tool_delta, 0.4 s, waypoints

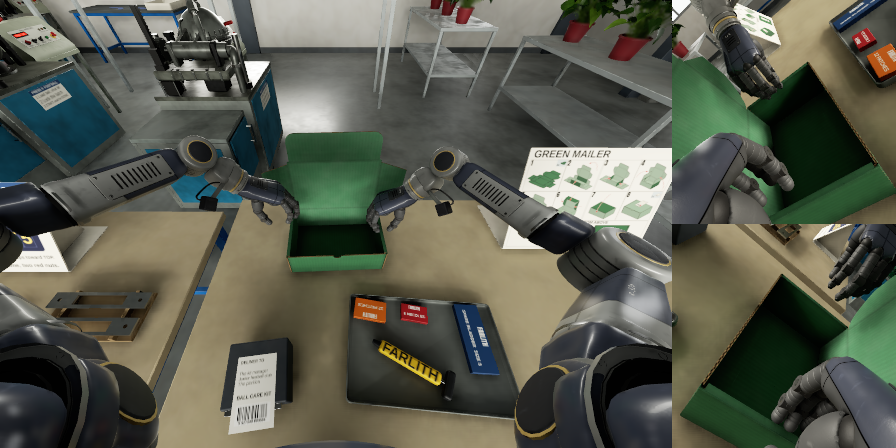R 136 502 404, 0 100 0, -100 0 1, 19, tips 15 29 125, 21 63 125, 5 63 125, -13 72 125, -27 67 109. L -156 458 397, 6 100 3, -99 6 -15, 45, tips 15 -22 124, 21 -72 125, 2 -91 129, -12 -72 122, -27 -75 109. Base. Head 0 50. Camera 1376, 0 77 64, 100 0 0

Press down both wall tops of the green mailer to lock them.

R503497492500500500501t500500500i500500501m499501500r500494497l500500500 L506523428527492458492t500501500i500499500m502518496r500499500l500499500 B500500500 E500500
